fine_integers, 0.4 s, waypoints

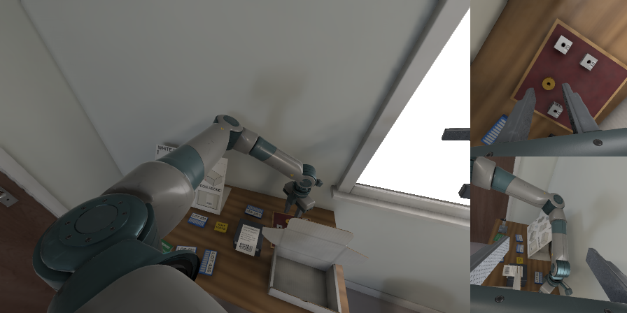R 542 -60 600, -18 93 -33, 95 25 19, 128. L 615 185 79, 0 1 -100, -32 -95 0, 45. Base. Camera 119 60 780, 56 55 -62, 70 -71 0
54226,-6045,60027,-11435,-17064,-10398,12800,61476,18473,7853,-30945,5073,78,4460,0,0,0

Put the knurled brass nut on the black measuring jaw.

54290,-6054,59997,-11433,-17063,-10398,12800,61497,18478,2628,-31002,5067,3,4460,12,12,1
